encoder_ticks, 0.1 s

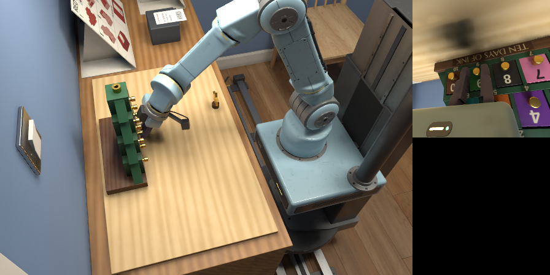R joints -7 21 -15 120 31 16 -40, 560 -45 865, 47 -1 -88, 4 100 2, 21. Torso joints 381. Camera 552 618 1678, -16 -59 -79, -97 25 0
1974,2284,1874,3417,2399,2233,1593,21,381

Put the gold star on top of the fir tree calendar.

1995,2261,1894,3445,2400,2233,1568,21,381
